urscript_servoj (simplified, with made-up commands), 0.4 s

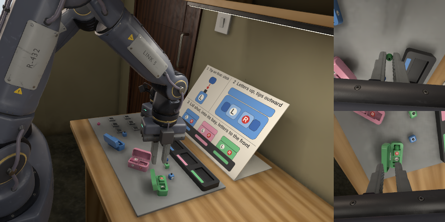R joints -33 29 -33 107 -6 49 110, 437 -192 112, 1 0 -100, 97 -24 1, 19. L joints -16 56 15 77 -34 63 -33, 523 -5 68, 0 1 -100, 98 19 0, 11. Torso joints 439. Base. Camera 131 -673 531, 49 76 -43, 87 -48 13
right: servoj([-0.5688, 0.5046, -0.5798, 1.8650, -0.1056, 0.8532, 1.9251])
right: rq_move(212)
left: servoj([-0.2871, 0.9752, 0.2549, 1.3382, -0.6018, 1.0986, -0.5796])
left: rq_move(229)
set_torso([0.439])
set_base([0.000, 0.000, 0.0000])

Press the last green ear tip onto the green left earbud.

right: servoj([-0.6712, 0.2885, -0.4926, 2.1723, -0.2936, 0.8006, 1.6285])
right: rq_move(200)
left: servoj([-0.4909, 1.1773, 0.2598, 1.0658, -0.5702, 1.1992, -0.4558])
left: rq_move(236)
set_base([0.000, 0.000, -0.0001])
